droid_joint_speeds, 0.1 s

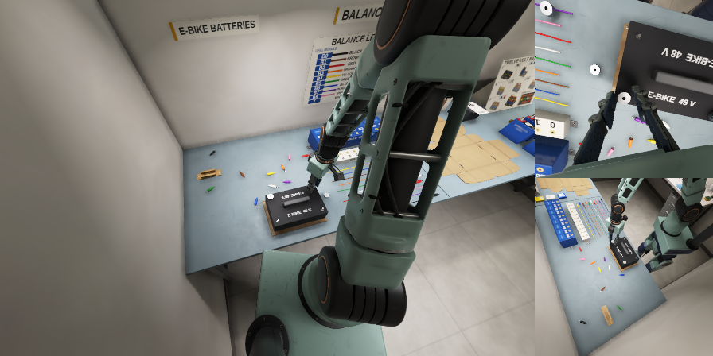R joints 1 31 -1 127 0 22 129, 410 -10 103, 0 -1 -100, -76 65 0, 34. Torso joints 448. Base. Camera -9 142 752, 56 6 -83, 10 -99 0

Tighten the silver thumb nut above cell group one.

[0.41, 0.06, 0.46, -0.04, -0.66, 0.04, -1.60, 0.76, 0.000, 0.000, 0.000, 0.00]
